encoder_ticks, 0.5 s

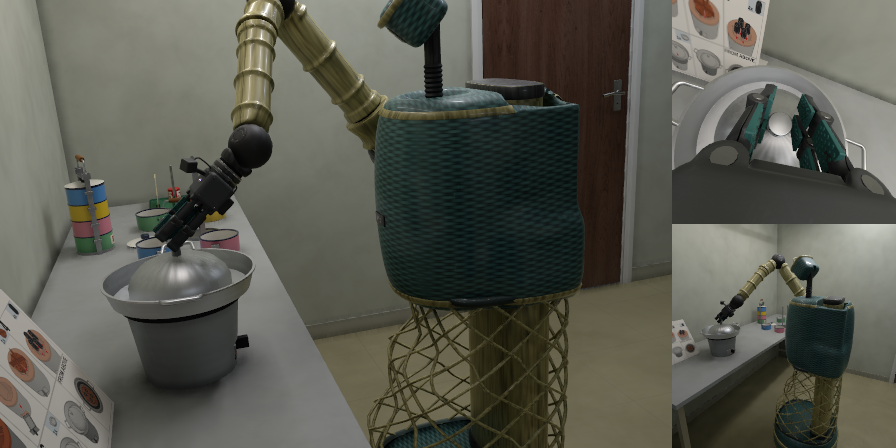R joints 145 -2 53 112 78 51 114, 693 198 284, 76 6 -65, 7 -100 0, 31. Torso joints 542. Base. Camera 686 1503 639, -23 -93 -27, -96 26 -8
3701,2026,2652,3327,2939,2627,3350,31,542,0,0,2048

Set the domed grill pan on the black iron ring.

3697,2027,2651,3329,2935,2624,3357,60,541,0,0,2048
